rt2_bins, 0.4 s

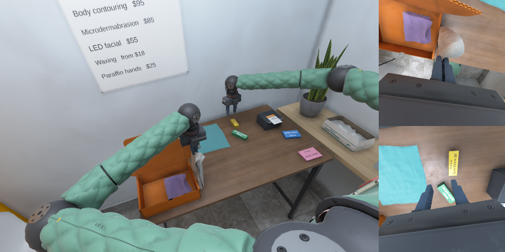R 924 -194 142, 0 0 -100, 4 -100 0, 42. L 628 189 248, 0 0 -100, -8 -100 0, 3. Base. Camera 100 354 856, 74 -22 -64, -38 -92 -12

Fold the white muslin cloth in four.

0 128 128 128 128 128 128 158 131 163 103 128 128 128 255 128 128 128
